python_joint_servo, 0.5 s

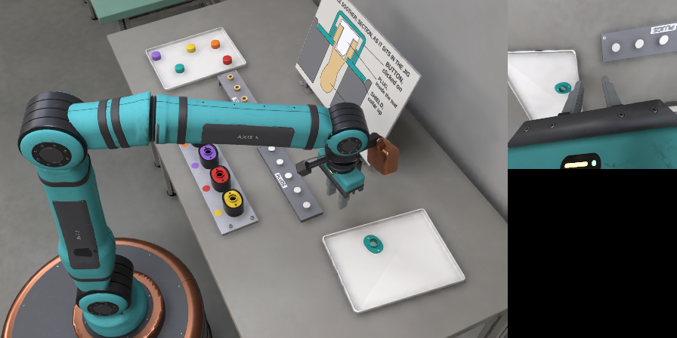R joints 4 0 101 0 79 -24, 656 -36 950, 0 0 -100, -35 94 0, 34. Camera 407 -778 2003, 6 63 -78, 99 -13 -4
arm.servo_j([0.061, 0.003, 1.757, 0.000, 1.380, -0.422])
arm.gripper.move(0.034)

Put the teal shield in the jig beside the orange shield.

arm.servo_j([0.167, 0.143, 1.672, -0.007, 1.314, -0.546])
